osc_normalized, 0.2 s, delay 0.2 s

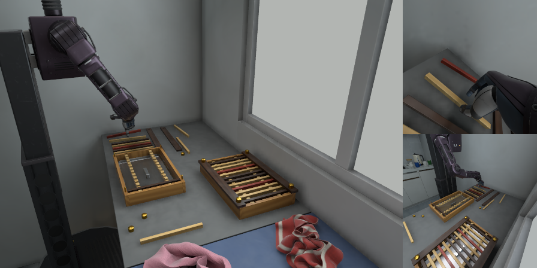R 315 161 41, 0 0 -100, 22 98 0, 12, tips 12 22 105, 13 56 106, 5 37 63, -9 34 55, -18 32 50. Base. Camera -58 -1254 614, 47 79 -38, 86 -51 -1

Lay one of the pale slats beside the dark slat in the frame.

[-0.005, 0.002, -0.060, 0.000, 0.000, 0.000, 0.66, 0.000, 0.000, 0.000, 0.000, 0.000, 0.000, 0.000, 0.000, 0.000, 0.000, 0.000, 0.000, 0.000, 0.000, 0.000, 0.000, 0.000, 0.000]
